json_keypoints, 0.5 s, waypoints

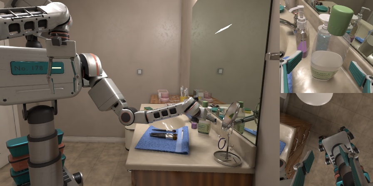R 341 37 350, 0 0 -100, -20 -98 0, 70. L 532 790 98, -13 85 -50, 99 15 0, 123. Camera 1011 -159 428, -74 65 -15, 66 75 -1
{"right": {"points": [341.4, 37.0, 469.7, 350.1, 81.6, 349.8, 332.2, -6.9, 349.6]}, "left": {"points": [547.9, 687.0, 158.8, 603.0, 800.1, 98.2, 461.8, 779.0, 98.6]}}

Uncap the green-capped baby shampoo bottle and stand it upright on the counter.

{"right": {"points": [341.3, 37.1, 469.7, 350.0, 81.5, 349.7, 332.0, -6.9, 349.6]}, "left": {"points": [546.1, 694.8, 136.9, 601.8, 807.8, 76.8, 460.6, 787.3, 76.6]}}
